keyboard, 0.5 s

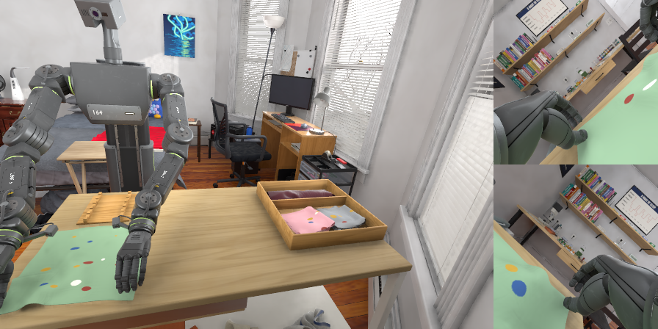R -459 477 347, 18 85 -50, 29 -53 -80, 17, tips 12 23 105, 17 52 105, 3 53 105, -11 53 102, -23 55 92. L -234 480 416, 6 86 -50, -9 50 86, 14, tips 14 -27 104, 17 -53 106, 4 -53 105, -11 -53 102, -23 -55 92. Base. Camera 499, 3 37 93, 100 -8 0

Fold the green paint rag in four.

R> d1 s2 thumb 1 5 0 L> d3 z8 thumb -1 1 0
